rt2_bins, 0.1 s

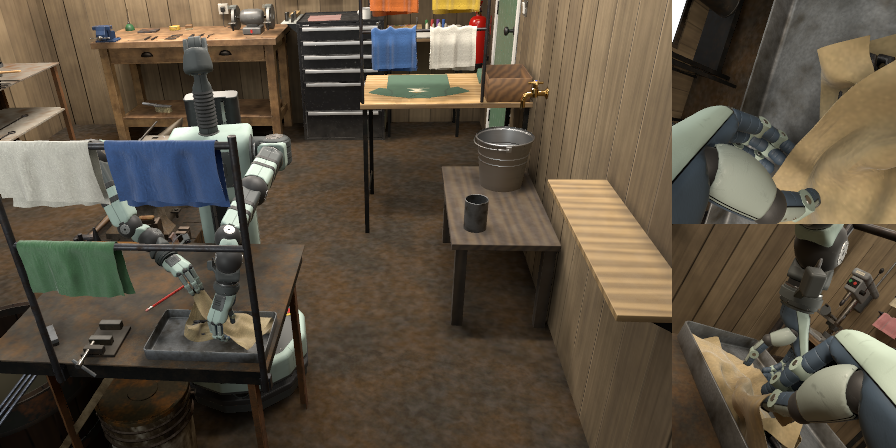R 549 -11 819, 25 48 -84, 79 41 47, 0, tips 11 35 105, 17 42 105, 4 41 106, -11 38 103. L 664 69 764, -27 20 -94, -76 56 34, 34, tips 13 -16 104, 18 -63 105, 3 -64 105, -11 -64 102. Base. Camera 1912 309 1724, -88 4 -47, 7 100 -4

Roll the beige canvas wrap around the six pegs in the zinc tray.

0 128 128 128 128 128 128 254 128 128 128 128 128 128 128 128 128 128 128 128 126 130 128 130 130 128 170 127 134 130 128 126 129 128 128 129 128 128 128 128 128 128
